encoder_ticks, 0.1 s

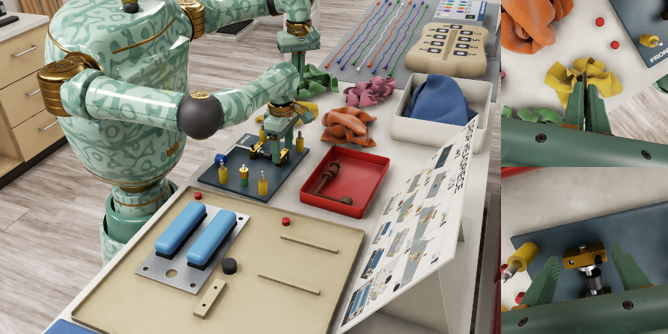R joints 98 -1 -97 83 -125 100 58, 462 76 46, 0 0 -100, -6 -100 0, 64. L joints 96 63 -68 122 -133 133 136, 426 282 180, -1 0 -100, -82 -58 1, 4. Torso joints 241. Base. Camera 881 -894 737, -39 72 -57, 90 44 -6
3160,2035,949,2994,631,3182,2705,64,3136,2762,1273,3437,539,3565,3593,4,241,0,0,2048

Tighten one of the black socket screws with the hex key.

3161,2035,949,2994,631,3183,2705,64,3136,2762,1273,3438,539,3566,3594,0,241,0,0,2048
